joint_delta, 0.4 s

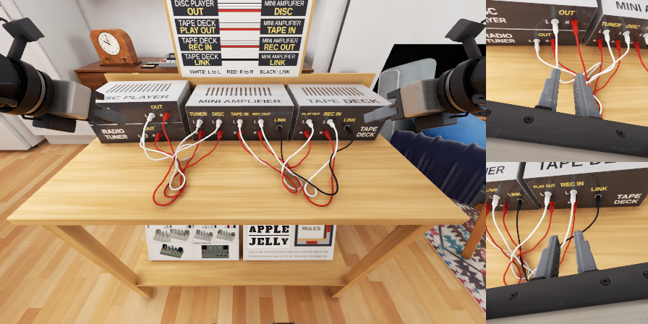R joints 137 80 -120 127 -102 60 40, 466 -289 168, 72 15 -67, 21 -98 0, 21. L joints 132 76 -115 128 -104 60 45, 466 260 169, 72 -17 -67, -23 -97 0, 20. Torso joints 221. Base. Head -1 41. Camera 124 -1 343, 75 -1 -66, -2 -100 0

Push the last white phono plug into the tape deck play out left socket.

R533595538528562562401500 L526623533501584546334500 E501499
